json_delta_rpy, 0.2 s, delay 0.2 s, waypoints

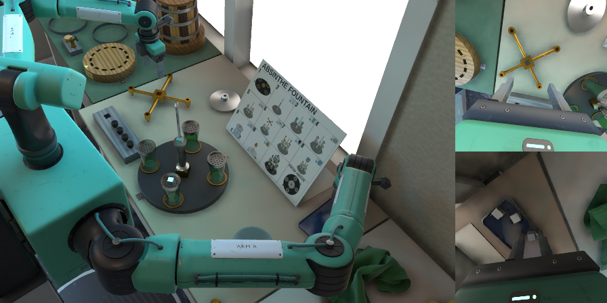R 704 -342 24, 0 0 -100, -43 -90 0, 28. L 545 399 171, 0 0 -100, 0 -100 0, 74. Base. Camera -41 -707 1174, 42 50 -76, 78 -63 1

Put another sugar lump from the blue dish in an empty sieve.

{"right": {"position": {"x": -0.2, "y": 0.1, "z": 0.2}, "rotation": {"roll": 0.1, "pitch": 0.1, "yaw": 0.1}, "grip": 0.12}, "left": {"position": {"x": 0.1, "y": -0.1, "z": -0.1}}, "base": {"forward": 0.2, "left": -0.4, "turn_left": 0.0}}
